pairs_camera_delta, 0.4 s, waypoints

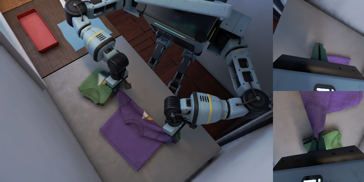R -103 -10 1060, -12 53 84, -63 61 -47, 4. L 191 219 963, 22 74 63, -68 58 -44, 4. Base. Camera 1827, 2 -43 -90

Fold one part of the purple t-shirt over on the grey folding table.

R: position x=+18 y=-11 z=+29 rotation rx=+2.9 ry=+2.1 rz=-0.9 grip=+2 | L: position x=+18 y=-11 z=+29 rotation rx=+1.5 ry=+2.5 rz=-2.7 grip=-4 | base forward=+0 left=+0 turn_left=+0.0
